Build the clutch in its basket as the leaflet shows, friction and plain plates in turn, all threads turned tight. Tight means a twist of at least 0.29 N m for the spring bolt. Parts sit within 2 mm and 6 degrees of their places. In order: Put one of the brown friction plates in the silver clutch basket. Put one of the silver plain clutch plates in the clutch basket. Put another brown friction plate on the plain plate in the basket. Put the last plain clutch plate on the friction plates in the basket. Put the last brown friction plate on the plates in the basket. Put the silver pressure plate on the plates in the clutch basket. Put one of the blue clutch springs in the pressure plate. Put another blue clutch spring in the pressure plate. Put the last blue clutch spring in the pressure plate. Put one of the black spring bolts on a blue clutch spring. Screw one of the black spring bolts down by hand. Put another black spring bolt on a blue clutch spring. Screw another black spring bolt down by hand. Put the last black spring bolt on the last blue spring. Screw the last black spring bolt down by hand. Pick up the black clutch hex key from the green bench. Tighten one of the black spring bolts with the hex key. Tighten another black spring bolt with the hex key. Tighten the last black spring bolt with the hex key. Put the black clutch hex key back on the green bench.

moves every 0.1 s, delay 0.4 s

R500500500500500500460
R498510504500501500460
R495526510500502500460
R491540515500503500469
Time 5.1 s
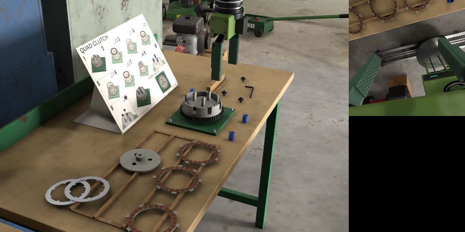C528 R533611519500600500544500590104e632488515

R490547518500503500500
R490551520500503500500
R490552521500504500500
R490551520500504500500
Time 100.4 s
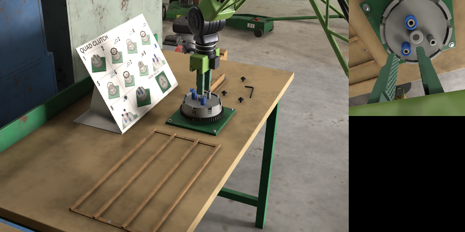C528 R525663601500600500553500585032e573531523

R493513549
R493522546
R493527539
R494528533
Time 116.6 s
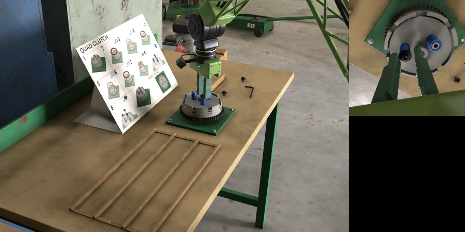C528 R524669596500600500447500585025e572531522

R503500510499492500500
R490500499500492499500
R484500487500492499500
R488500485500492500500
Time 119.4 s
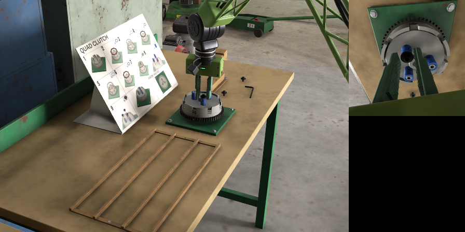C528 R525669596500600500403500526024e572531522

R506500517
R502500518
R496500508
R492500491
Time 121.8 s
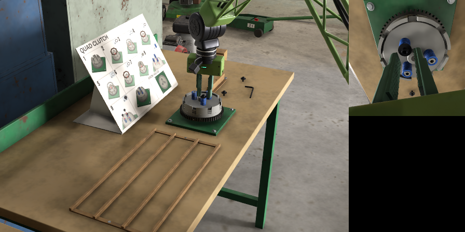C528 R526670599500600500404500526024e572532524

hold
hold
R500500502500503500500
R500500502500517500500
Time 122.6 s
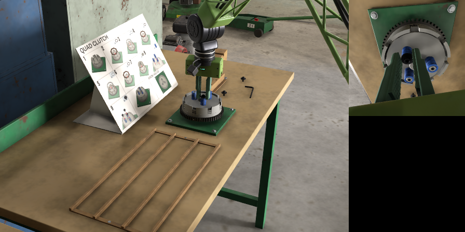C528 R525670596500600499405500530019e572531522

R502500501500543500500
R502500501500543500500
R502500500500543499500
R503500500500543499500
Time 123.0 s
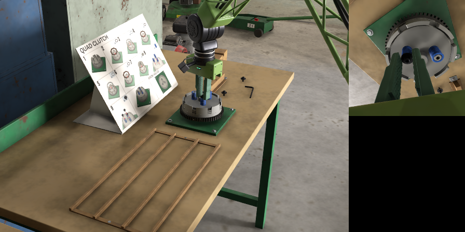C528 R525670596500600499436500577019e572531522

R503500500500542499500
R502500499500543499500
R502500499500543499500
R502500499499543500500
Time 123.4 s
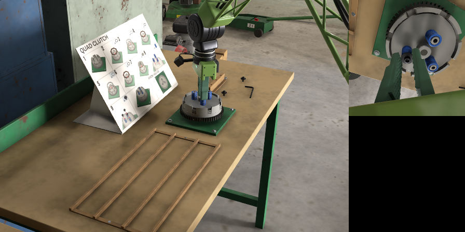C528 R525670596499600500485500599019e572531522

R502500499499543500500
R501500499500542500500
R500500500500542500500
R500500500500543500500
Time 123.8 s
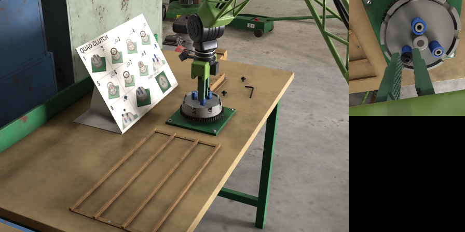C528 R525670597500600501551500586019e572531522

R500500500500542500500
R500500500500528500500
R500499500500512500510
R500499500500503500509
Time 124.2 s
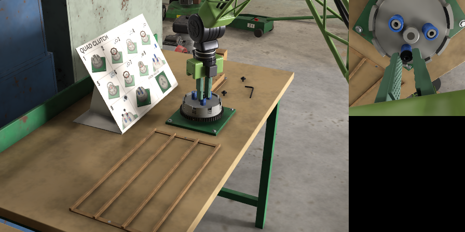C528 R526670596500600500588500547019e572531522

hold
hold
hold
hold
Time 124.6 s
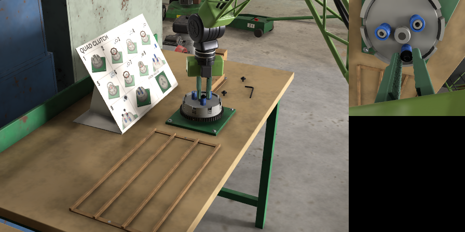C528 R525670596500600500600500508019e572531522

R500487501500498500503
R502475505500495500500
R509478520500490500500
R516491538500485500500
R521499548500482500500
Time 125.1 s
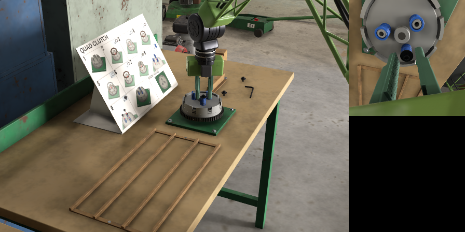C528 R525670596500600500600500508028e572531522

R522499549500481500500
R521504550500481500500
R520511549500482500500
R519519546501482500500
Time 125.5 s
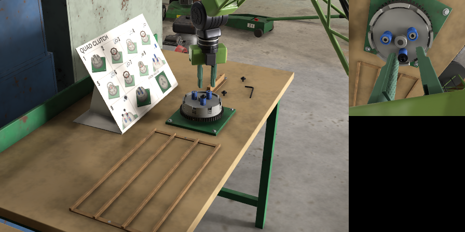C528 R530662607500600500597500525031e577532527

R518526542501482500500
R516529538501483500500
R514527533501485500500
R511521525501488500500
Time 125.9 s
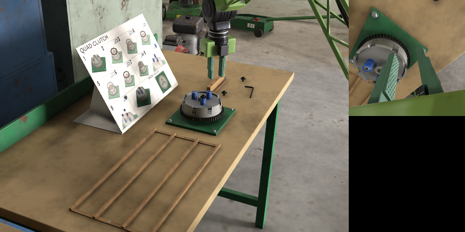C528 R538664625500600499588501548031e581540537

R508516517500492500500
R503508509500496500500
R501503503
hold
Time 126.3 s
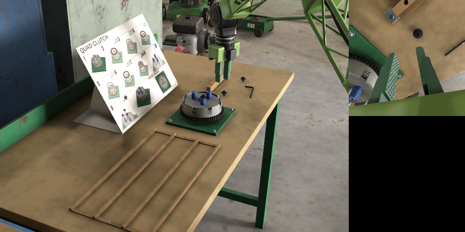C528 R546675642500600500573500568031e583554549

hold
R500509501
R500517500
R500522500
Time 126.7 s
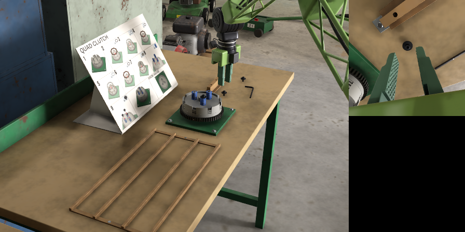C528 R548679646500600500568500574031e584558553

R500519500
R500514500
R500510500
hold
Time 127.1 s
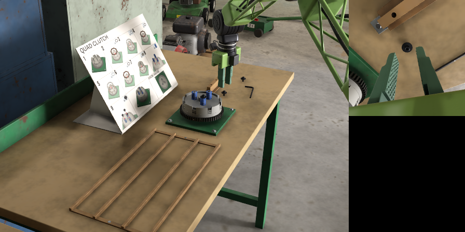C528 R548683647500600500568500574031e584560554

R500502500
R500501500500500500469
hold
R500500500
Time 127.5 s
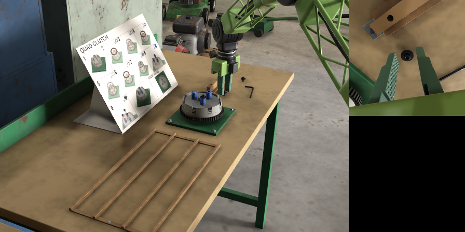C528 R548689647500600500568500574031e583563556

hold
hold
hold
hold
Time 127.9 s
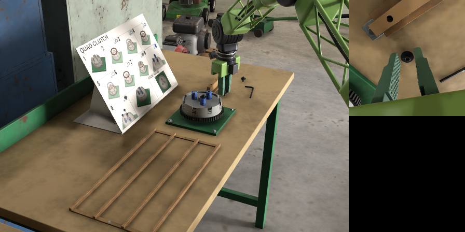C528 R548690647500600500568500574020e583564556

hold
R500487500
R499473498
R494462490
R487462482500499500500
